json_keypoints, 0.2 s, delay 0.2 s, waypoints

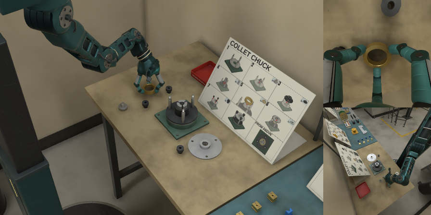R 493 155 871, 0 0 -100, -45 89 0, 52, tips 0 -33 153, 29 17 152, -30 18 152. Base. Camera -266 -998 2101, 41 58 -70, 81 -59 -1
{"arm": {"points": [493.0, 155.3, 990.6, 509.2, 122.9, 870.7, 476.8, 186.7, 870.5], "thumb": [0.0, -33.4, 152.6], "index": [29.3, 16.9, 152.1], "middle": [-30.4, 17.5, 152.3]}, "base": [0.0, 0.0, 0.000]}

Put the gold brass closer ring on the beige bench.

{"arm": {"points": [492.4, 154.2, 978.5, 505.6, 128.7, 858.5, 479.3, 179.5, 858.5], "thumb": [0.0, -19.5, 147.9], "index": [13.1, 7.4, 145.6], "middle": [-13.1, 6.9, 145.6]}, "base": [-0.1, 0.0, 0.000]}
